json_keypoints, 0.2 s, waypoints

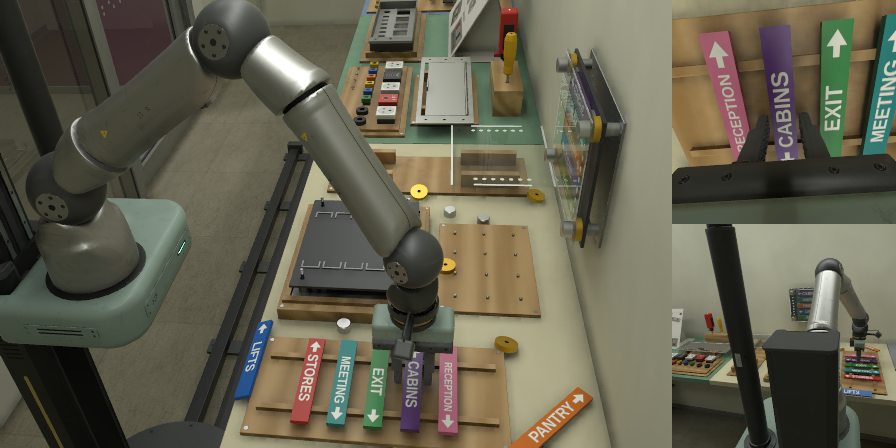R 577 -124 22, 0 0 -100, -100 0 0, 32. Base. Camera 609 -786 786, -15 79 -59, 99 14 -7
{"arm": {"points": [577.3, -124.2, 142.1, 603.2, -123.9, 22.0, 550.7, -123.9, 22.1]}, "base": [0.0, 0.0, 0.000]}

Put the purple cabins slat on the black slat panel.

{"arm": {"points": [575.8, -124.0, 142.8, 587.0, -124.2, 22.9, 566.6, -124.1, 22.7]}, "base": [0.0, -0.2, 0.000]}
